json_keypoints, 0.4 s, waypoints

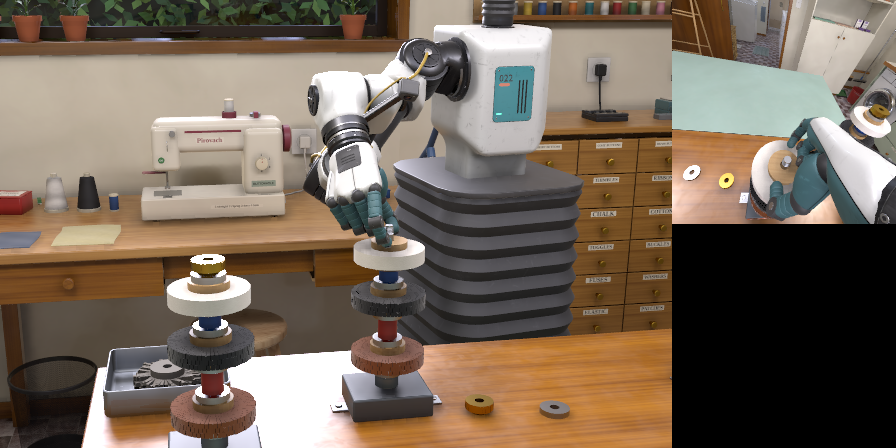R 581 -469 237, 19 36 -91, 88 -48 0, 34, tips 16 14 110, 15 81 111, 6 45 64, -10 43 56, -22 42 51. Base. Camera 1610 -899 551, -92 31 -25, 32 95 0
{"arm": {"points": [558.2, -511.6, 346.8, 557.7, -455.7, 237.2, 605.2, -481.9, 237.1], "thumb": [16.4, 13.6, 110.3], "index": [15.3, 80.6, 110.7], "middle": [6.2, 45.3, 63.8], "ring": [-9.8, 42.8, 56.0], "little": [-21.9, 42.1, 50.6]}, "base": [0.0, 0.0, 0.000]}

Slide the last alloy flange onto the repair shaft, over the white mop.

{"arm": {"points": [569.5, -484.7, 393.5, 571.7, -430.3, 283.9, 614.2, -453.7, 283.8], "thumb": [16.1, 15.9, 106.9], "index": [16.2, 78.0, 107.2], "middle": [6.2, 43.2, 73.8], "ring": [-9.8, 39.8, 66.0], "little": [-20.9, 39.1, 59.6]}, "base": [0.1, -0.1, 0.000]}
